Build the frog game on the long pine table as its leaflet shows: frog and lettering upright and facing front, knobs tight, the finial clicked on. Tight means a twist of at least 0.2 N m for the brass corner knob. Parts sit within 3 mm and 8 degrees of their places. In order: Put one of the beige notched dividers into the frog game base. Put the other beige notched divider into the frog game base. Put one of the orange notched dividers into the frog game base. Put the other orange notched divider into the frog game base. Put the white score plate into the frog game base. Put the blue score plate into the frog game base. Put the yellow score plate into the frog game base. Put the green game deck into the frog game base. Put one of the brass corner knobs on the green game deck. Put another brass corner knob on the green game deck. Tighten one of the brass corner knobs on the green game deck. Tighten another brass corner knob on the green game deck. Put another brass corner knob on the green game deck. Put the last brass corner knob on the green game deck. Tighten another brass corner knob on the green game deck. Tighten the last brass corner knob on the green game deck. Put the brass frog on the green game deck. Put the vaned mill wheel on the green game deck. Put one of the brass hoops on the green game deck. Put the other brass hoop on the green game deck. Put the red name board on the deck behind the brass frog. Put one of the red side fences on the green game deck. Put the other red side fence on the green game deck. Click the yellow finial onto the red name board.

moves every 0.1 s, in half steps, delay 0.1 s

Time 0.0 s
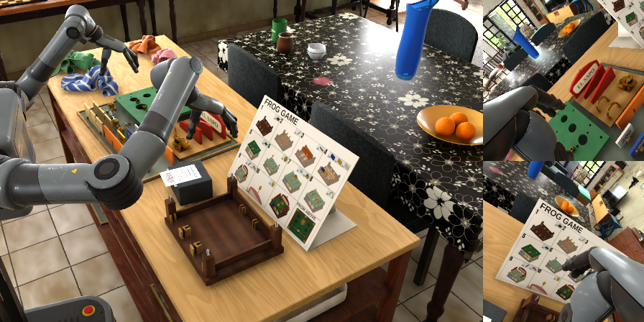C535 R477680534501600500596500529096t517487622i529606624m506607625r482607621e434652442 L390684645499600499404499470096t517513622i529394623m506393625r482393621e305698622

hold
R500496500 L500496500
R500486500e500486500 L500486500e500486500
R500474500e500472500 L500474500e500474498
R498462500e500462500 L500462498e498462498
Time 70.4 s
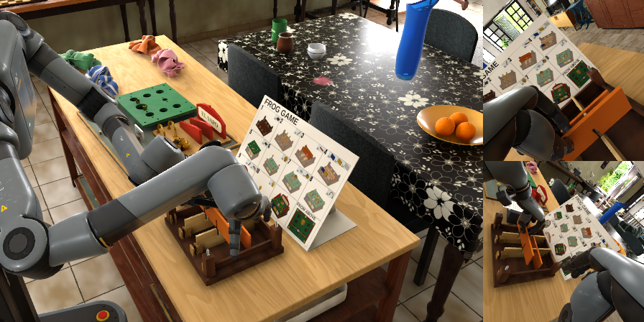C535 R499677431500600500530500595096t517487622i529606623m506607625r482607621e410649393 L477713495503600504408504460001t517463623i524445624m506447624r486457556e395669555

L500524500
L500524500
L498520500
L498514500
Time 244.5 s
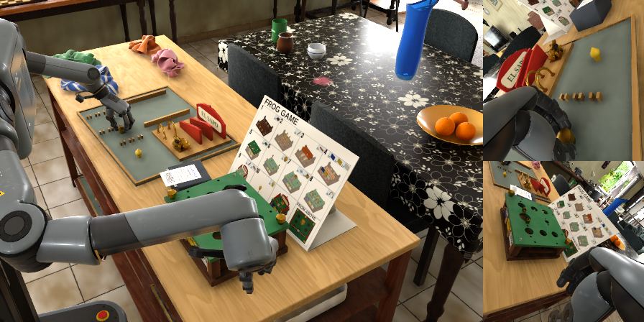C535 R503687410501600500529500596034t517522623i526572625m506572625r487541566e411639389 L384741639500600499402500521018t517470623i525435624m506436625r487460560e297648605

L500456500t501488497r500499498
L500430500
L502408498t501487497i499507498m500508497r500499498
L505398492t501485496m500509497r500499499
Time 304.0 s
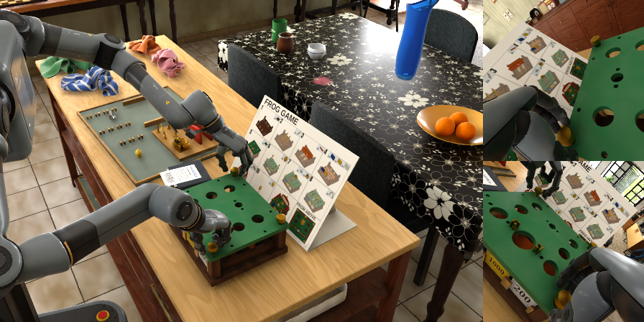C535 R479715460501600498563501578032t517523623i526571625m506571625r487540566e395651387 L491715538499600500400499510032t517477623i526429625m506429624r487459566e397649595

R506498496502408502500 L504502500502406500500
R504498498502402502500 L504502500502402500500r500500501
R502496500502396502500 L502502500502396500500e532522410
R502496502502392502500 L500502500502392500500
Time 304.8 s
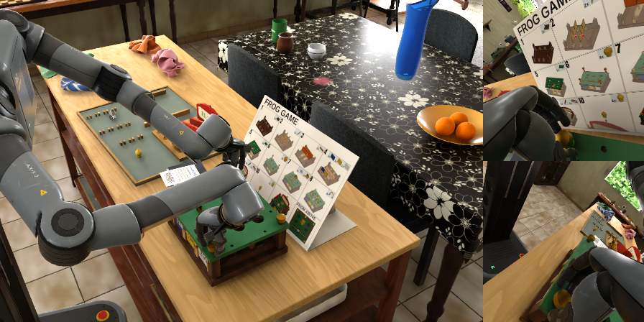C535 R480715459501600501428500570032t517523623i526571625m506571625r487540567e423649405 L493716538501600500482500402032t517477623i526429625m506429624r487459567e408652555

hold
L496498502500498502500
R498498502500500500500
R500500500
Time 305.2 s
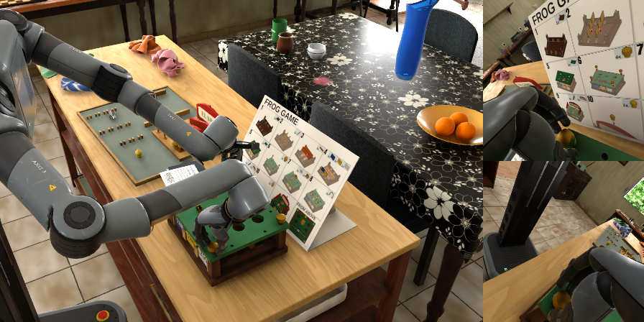C535 R480715459501600500424501565032t517523623i526571625m506571625r487540567e425650407 L493715538500600501487501401032t517477623i526429625m506429624r487459567e409650552

hold
hold
Rt500501501i500497500m500497500 L498500500t500499500i500501500m500501500
Rt500504501i499494500m500494500 Lt500495500i500505500m500505500
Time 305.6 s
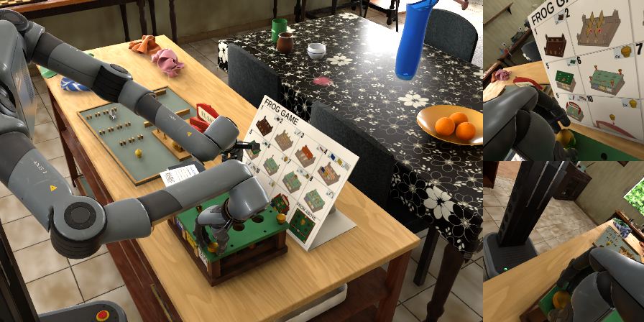C535 R480715459501600500424500565032t517523624i526571625m506571625r487540567e425650407 L493715538500600501487501401032t517477623i526429625m506429624r487459567e409651552

Rt500505500
Rt500506500i500495500m500494500 Lt500496500i500505500m500505500
Rt500508498i500496499m500496499 Lt500496500i500504500m500504500
Rt501518494i499491497m500492496r500500498 Lt500499500i500501500m500501500
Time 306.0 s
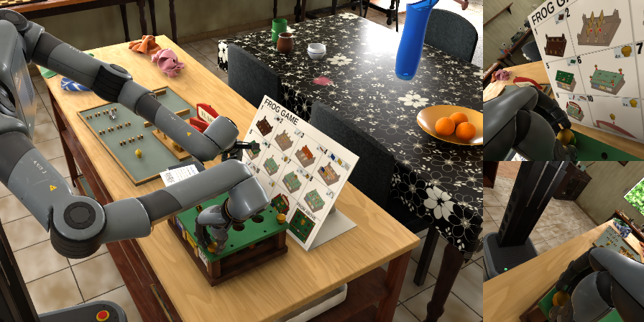C535 R480715459501600500424500565021t517528624i525564625m506565625r487540567e425650407 L493715538500600501487501401022t517473624i525435625m506435625r487459567e409651552

Rt503526490i499487495m500488494r500500497 Lt501487496i500505498m500505497r500500498
Rt502522493i499490497m500490496 Lt503475491i499512496m500511495r500500497
R498498502500502500500t502517495i499492498m500491497r500500497 L498500500500502500500t504468487i499515495m500514494
R498498502500532500500r500500497 L500498502500534500500t504469487i499515495m500514494r500500497
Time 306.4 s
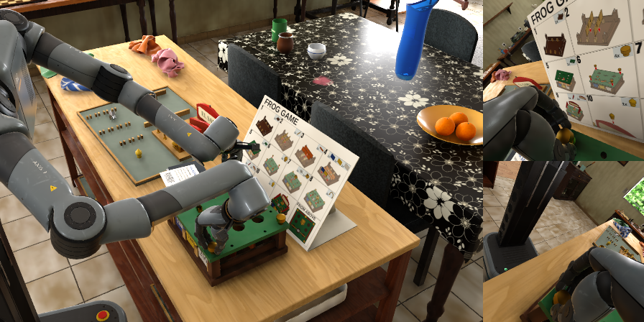C535 R480715459501600500425500566018t517530623i525563624m506564624r487540563e425650407 L493715537500600501487501401017t517469623i525436624m506436623r487459564e409651552

R498498502500570500500t502515496i499493498m500492497 L500498502500574500500t504468486i499517494m500515493r500500497
R496498502498592500500t501514496m500493497r500500497 L498498502500596498500t505470487m500515494e464530617
R498498502498598498500t502515496 L498498502500604500500t504472488i499515495m500514494r500500497
R498500500500600498500r500501497 L498498502500606500500t504475490i499513496m500512495
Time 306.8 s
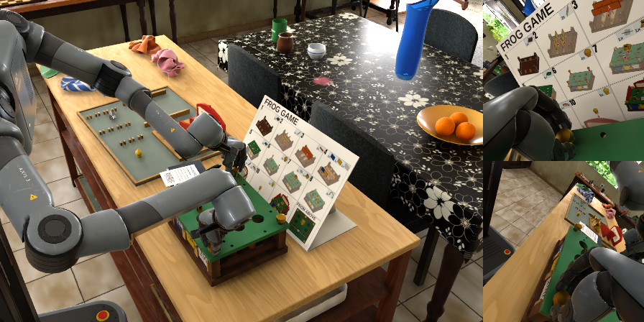C535 R480715459501600499478502597018t516529623i525563624m506564624r487540560e413649395 L492716537500600501429500430016t516469623i525436624m506437624r487459561e403656575

R498500500500600498500 L498498502498606500500t503478492i499512497m500510496r500500497
R498500500500598498500e437488460 L498498504498604500500t503481494i499511497m500509497r500499497e472470584
R498500502502594498500t502514496r500501499e430524479 L498498504498602500500t502483494i499510497m500508497
R498500502502590498500e432554499 L498498504500596500500t501485496i499508498m500507498
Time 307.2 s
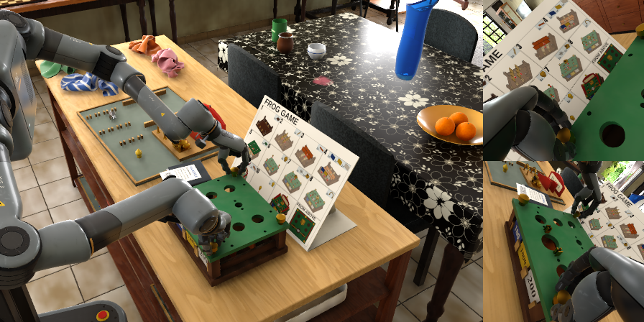C535 R480715460500600499549501587018t517530623i525563624m506564624r487541558e399649387 L492716538499600501400499501017t517470623i525436625m506437624r487458558e397650593

R498498502502586498500 L496500502500590500500t501487496i499507498m500506498r500499499
R500500502500580498500t502513496i500494498r500501499 L498500502498584502500i499508497
R500500500498570498500 L498500504498574502500t501487496
R500498500498564500500 L498498504500566500500t501486496i499509497m500508497
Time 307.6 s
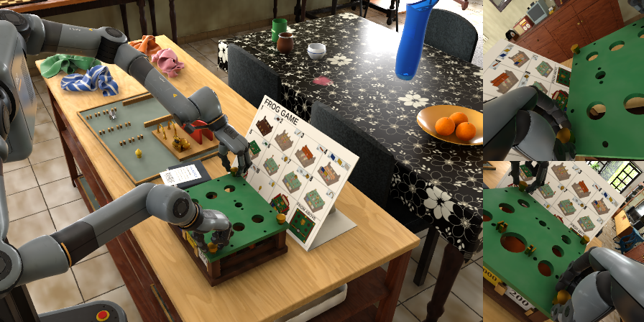C535 R480715460501600500590500544018t516530623i525563624m506565624r486542557e388663393 L492716538499600501420499560017t517469623i525435624m506436624r486457557e400639597

R500498500500562500500t502515496i499492498m500492497 L500498504500564500500t501480493i499512496m500510496
R498500500498564498500t502516495m500491497 L500498504500568502500t502477492i499514496m500512495
R498500500498568500500 L500498504500572500500t502476491i499515496m500512495
R500498500498566500500 L500498504500570500500e529524430
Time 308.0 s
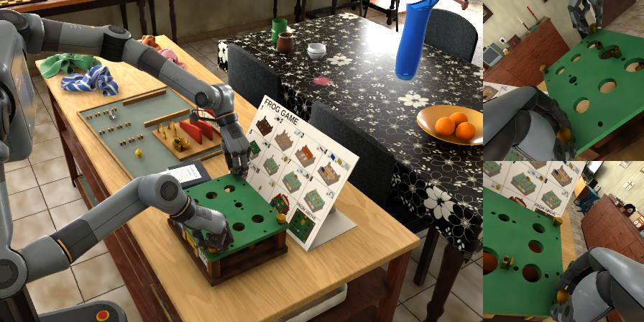C535 R480715460500600500600500496018t517530623i525564625m506565625r486543557e384676404 L492716538500600501461499592017t517469623i525435624m506436624r486457557e406639589

R500498500498540500500t502514496 L498498502498544502500
R498498500t501513496m500492497 Lt501479493i499513496m500511496
Rt501510497i500494498m500494497 Lt501482494i499511496m500510496
Rt501511497 L498498502502500500500t501484495i499510497m500508497
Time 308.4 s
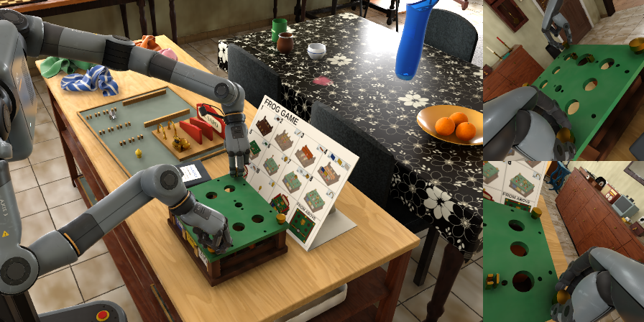C535 R480715460501600500598499478018t517530623i525564625m506564625r486543557e385679409 L492716538499600500479500598017t516469623i525436625m506436624r486457557e408641582

Rt501509498i500495499m500495498 Lt501489497i500507498m500506498
R498498500500496500500t500503500i500498500m500498500 L498498502500498500500t500496499i500502499m500502499
R498500500500494500500t500499500i500501500m500500501 L498498502500494500500t501500500i500499500m500499500
R498500500500490500500t500499500m500501500 L498498502500490500500t500501500i500499500m500499500
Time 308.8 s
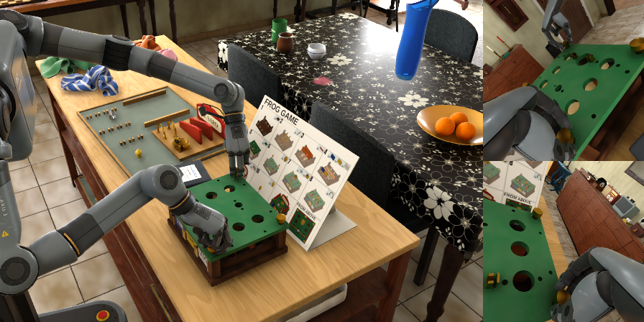C535 R480715460501600500598499479020t517529624i525564625m506565625r486543557e385679409 L492716538499600500478500598019t516470623i525435625m506435624r486457557e408641582

R498500500500484500500t500498500i500502500m500502500 L498500500500484500500t500502500i500499500m500499500
R498500500500468500500t500498500i500502500m500502500 L500500500500468500500t500502500i500498500m500499500
R498500500500452500500t500495500i501506500m500505500r500499502 L500500500502452500500t500506500i500495500m500495500r500501502
R498498498500442500500r500499505 L498500500502442498500i501495500m500495500r500501505
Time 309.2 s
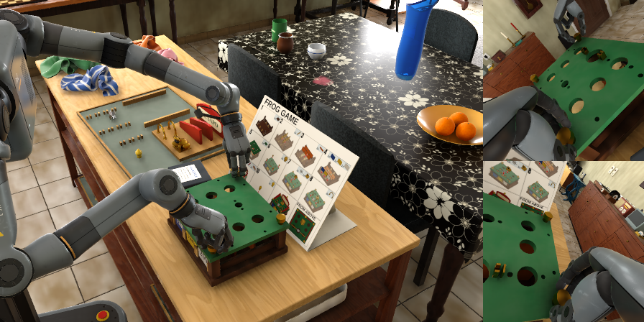C535 R480715460501600499600499504026t517526624i525568625m506568625r486542557e384674403 L492716539499600501455498589025t516473623i526431625m506432625r486458557e404641590

R498498498500438500500i500503500m500503499r500499505 L498500498500438498500r500501505
R500498498502436500500i500501500r500499506 L498500498498434500500i500499500m500499500r500501506
R500500498502434502500t500499500r500499505 L500500496498430500500i500501500r500501505e475520520
R500500500502430502500r500499504 L500500496498428498500r500501504
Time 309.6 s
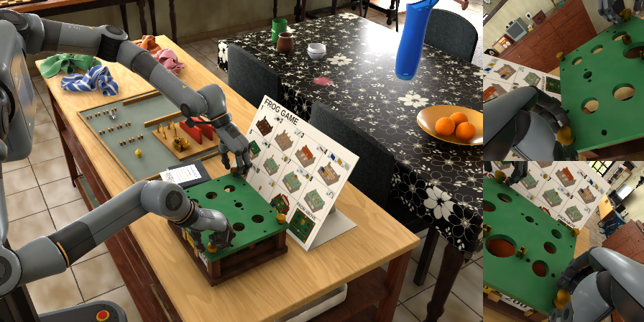C535 R480715460501600499590500544032t517523624i526571625m506571624r487541563e386666394 L492716539499600501422498562032t516477623i526428625m506428625r487459563e401639596

R500500500502428500500 L500500496500426498500
R500498498500420500500r500500501 L502500498500418498500r500500501
R502498496500410502500r500500501e564444498 L502502500500408498500r500500501
R504498496500404502500 L502502500500398500500
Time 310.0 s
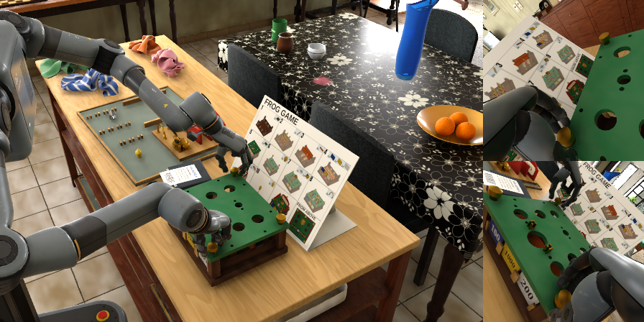C535 R480715459501600498542501591032t517523624i526571625m506571624r487540566e400648387 L492716538500600500400500498032t516477623i526429625m506429625r487460566e396652592

R504498500502400502500 L504502500500394500500e525534422
R502498502502396502500 L504502500502394500500
R502496502502394502500 L502500500502392502500
R500498502502394504500 L500500500502392502500
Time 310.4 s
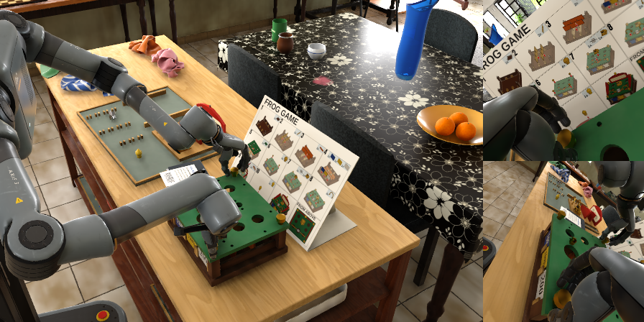C535 R480715459502600499467501594032t517523624i526571625m506571624r487540567e415649397 L493715538500600499432500426032t516477623i526429625m506429625r487460567e402658573

R500498502500398504500 L500502500502394502500e543472371
R502498502500428502500 L496502498502424502500
R500498502498468500500 L494498498502468502500
hold
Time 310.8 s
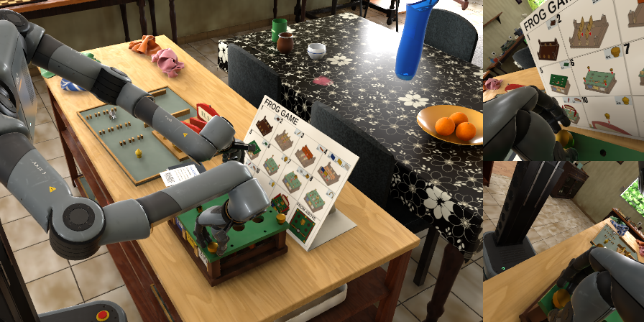C535 R481715459501600500424500565032t517523624i526571625m506571624r487540567e425650407 L493716537500600501480501402032t516477623i526429625m506429625r487460567e407654554

L496498500500498502500
L498500500
R502500500
hold
